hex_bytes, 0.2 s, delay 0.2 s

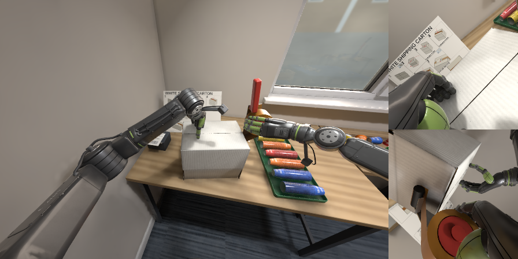R 288 332 464, -3 25 97, -99 9 -5, 96, tips 14 -9 123, 24 111 122, 6 108 125, -10 105 123, -28 101 104. L 26 371 470, 0 100 1, -21 1 -98, 63, tips 14 -7 124, 21 -86 125, 4 -84 125, -13 -86 122, -28 -88 109. Base. Head -5 38. Camera 618, 0 61 79, 100 0 0

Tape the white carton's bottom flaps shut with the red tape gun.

71D7EC7CE80980280014681080C8008008008007FA80C7F38008008008008008007FE7FD8058008008005988008008008008008007F47F37FF800800800800800800800800800800800
